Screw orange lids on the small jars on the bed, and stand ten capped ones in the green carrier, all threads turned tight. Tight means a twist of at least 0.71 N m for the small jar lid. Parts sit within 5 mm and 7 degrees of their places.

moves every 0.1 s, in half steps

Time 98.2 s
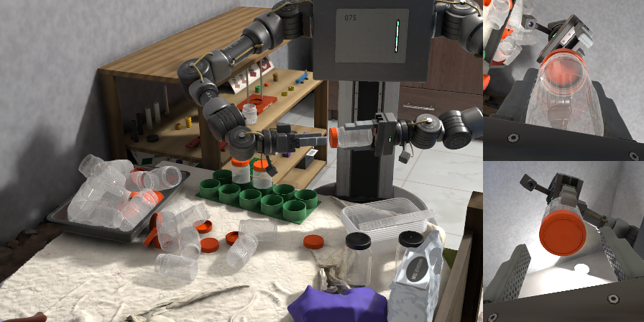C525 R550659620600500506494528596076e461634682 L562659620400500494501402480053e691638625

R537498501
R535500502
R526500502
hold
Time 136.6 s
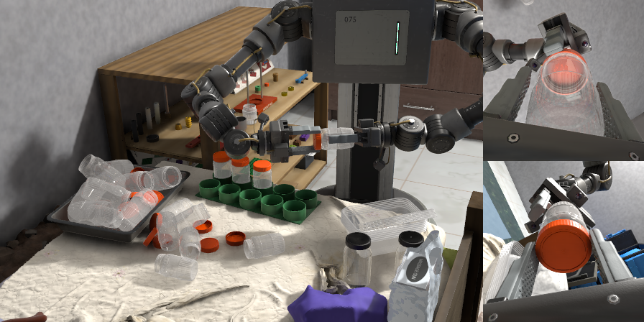C525 R546659619600500504501404474054e465649681 L550659619400500496504467406067e672626613

hold
hold
R500500500496500500500 L503500501
R500500500473500500500 L513500500
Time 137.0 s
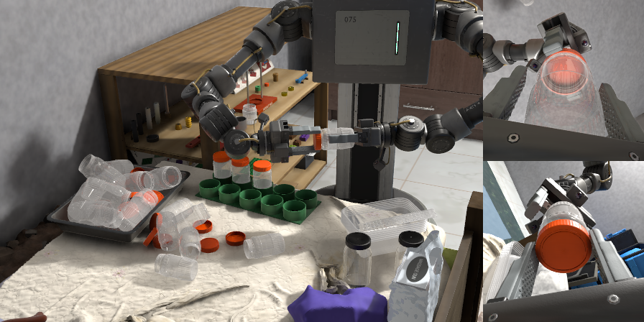C525 R546659618600500504501403474054e465649681 L550659619400500496504465406076e672626612

R500500500445500499500 L530500501
R501498502415500496500e485480505 L553498502
R501500502397500496500 L576498504e584508520
R500500500388502496500 L589498504
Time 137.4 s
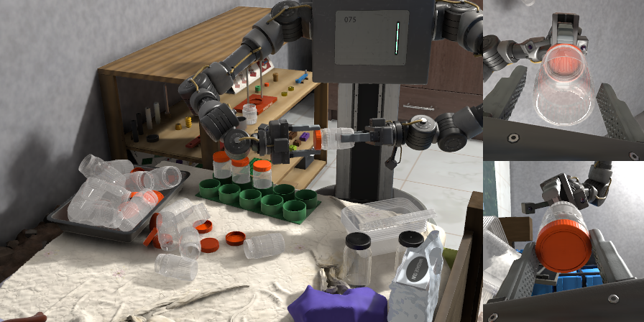C525 R546659619600500504499404528054e462645682 L560658619400500496504465406076e683626614

R502500499390502496500 L592500505
R500498500406500496500 L573498503e577498528
R496500502427500497500 L550500501504500500500e557504525
R492502506459500503500 L525500501526500502500e533510517
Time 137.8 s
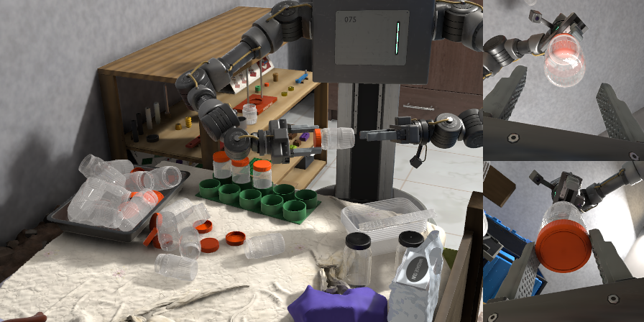C525 R546659619600500504497443582054e460642682 L576658620400500496504466406076e699626620

R485504510484500508500 L509500500553502502500
R472506519496500518500 L500500500580502502500
R457510531499500525500 L500500500598500504500
R446512539499500534500 L501500502607498504500e503510505
